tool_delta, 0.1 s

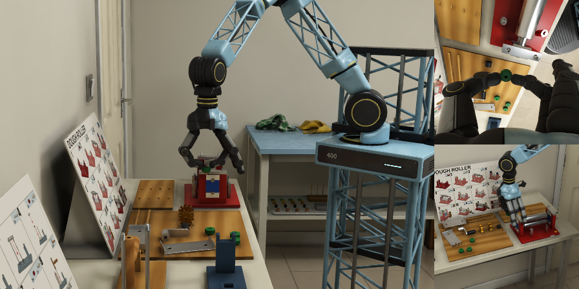R -24 404 1556, 0 100 0, 97 0 24, 18, tips 0 -23 158, 30 100 175, 0 18 160, -30 95 176. Base. Camera 1404, 0 21 98, 100 -2 0

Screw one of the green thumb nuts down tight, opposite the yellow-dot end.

R521501491500500470485t500505497i500500500m500492497r500500500 B500500500
